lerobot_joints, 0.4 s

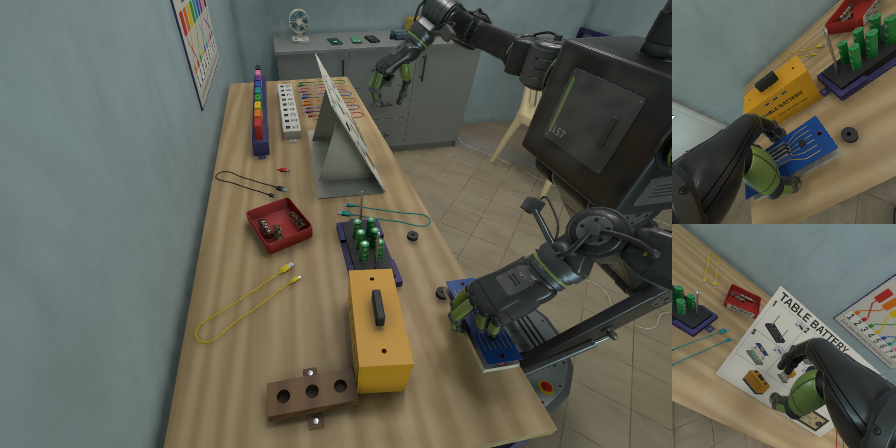R joints 91 87 -68 133 79 -81 47, 380 -322 227, 0 2 -100, 100 -1 0, 36, tips 15 21 124, 23 72 125, 7 72 125, -10 40 66, -21 39 59. L joints 94 73 -110 140 41 -67 79, 384 243 73, 1 -1 -100, -100 0 -1, 52, tips 15 -10 125, 24 -77 126, 7 -77 125, -10 -41 58, -21 -38 54. Torso joints 369. Base. Camera 671 503 566, -13 -73 -67, -98 18 0
{"right_j1.pos": 90.7, "right_j2.pos": 87.0, "right_j3.pos": -68.0, "right_j4.pos": 132.8, "right_j5.pos": 79.3, "right_j6.pos": -80.5, "right_j7.pos": 47.3, "right_grip.pos": 37, "right_thumb_x.pos": 15.0, "right_thumb_y.pos": 21.3, "right_thumb_z.pos": 124.1, "right_index_x.pos": 23.4, "right_index_y.pos": 72.3, "right_index_z.pos": 125.1, "right_middle_x.pos": 6.7, "right_middle_y.pos": 72.2, "right_middle_z.pos": 125.1, "right_ring_x.pos": -9.8, "right_ring_y.pos": 40.1, "right_ring_z.pos": 65.9, "right_little_x.pos": -21.0, "right_little_y.pos": 39.5, "right_little_z.pos": 59.4, "left_j1.pos": 94.0, "left_j2.pos": 73.0, "left_j3.pos": -109.8, "left_j4.pos": 139.7, "left_j5.pos": 41.1, "left_j6.pos": -67.2, "left_j7.pos": 79.0, "left_grip.pos": 54, "left_thumb_x.pos": 15.0, "left_thumb_y.pos": -10.2, "left_thumb_z.pos": 124.5, "left_index_x.pos": 23.5, "left_index_y.pos": -76.9, "left_index_z.pos": 125.5, "left_middle_x.pos": 6.7, "left_middle_y.pos": -77.3, "left_middle_z.pos": 125.4, "left_ring_x.pos": -9.7, "left_ring_y.pos": -40.7, "left_ring_z.pos": 57.6, "left_little_x.pos": -20.5, "left_little_y.pos": -38.1, "left_little_z.pos": 53.9, "t1.pos": 368.6, "forward.pos": 0.0, "left.pos": 0.0, "turn_left.pos": 0.0}

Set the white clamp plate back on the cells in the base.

{"right_j1.pos": 90.9, "right_j2.pos": 86.9, "right_j3.pos": -67.8, "right_j4.pos": 132.7, "right_j5.pos": 79.6, "right_j6.pos": -80.8, "right_j7.pos": 47.3, "right_grip.pos": 38, "right_thumb_x.pos": 15.2, "right_thumb_y.pos": 21.3, "right_thumb_z.pos": 124.1, "right_index_x.pos": 23.4, "right_index_y.pos": 72.3, "right_index_z.pos": 125.1, "right_middle_x.pos": 6.9, "right_middle_y.pos": 71.7, "right_middle_z.pos": 124.7, "right_ring_x.pos": -9.9, "right_ring_y.pos": 40.1, "right_ring_z.pos": 65.6, "right_little_x.pos": -20.7, "right_little_y.pos": 39.5, "right_little_z.pos": 59.5, "left_j1.pos": 102.6, "left_j2.pos": 58.4, "left_j3.pos": -105.0, "left_j4.pos": 135.3, "left_j5.pos": 54.2, "left_j6.pos": -75.0, "left_j7.pos": 83.5, "left_grip.pos": 39, "left_thumb_x.pos": 17.7, "left_thumb_y.pos": -44.1, "left_thumb_z.pos": 117.4, "left_index_x.pos": 21.8, "left_index_y.pos": -59.3, "left_index_z.pos": 122.2, "left_middle_x.pos": 6.2, "left_middle_y.pos": -60.8, "left_middle_z.pos": 120.9, "left_ring_x.pos": -9.9, "left_ring_y.pos": -40.8, "left_ring_z.pos": 57.1, "left_little_x.pos": -20.3, "left_little_y.pos": -37.8, "left_little_z.pos": 54.1, "t1.pos": 366.7, "forward.pos": 0.0, "left.pos": 0.0, "turn_left.pos": 0.0}
